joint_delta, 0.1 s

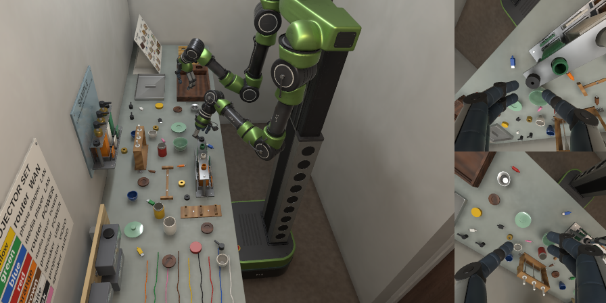R joints 9 0 132 -23 -97 -152, 443 -324 323, 1 0 -100, -68 73 0, 53, tips 0 -36 145, 12 35 147, -12 35 146. L joints -51 -1 108 -31 -98 -85, 371 -83 184, 3 -29 -96, 69 70 -19, 37, tips 0 27 146, 12 -26 146, -12 -26 146. Torso joints 829. Base. Camera 465 1187 1288, -13 -71 -69, -99 12 7

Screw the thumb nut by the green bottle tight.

R574439489505570522499t500500500i500500500m500501500 L466588370433354557501t500500500i500500500m500501500 B500500500
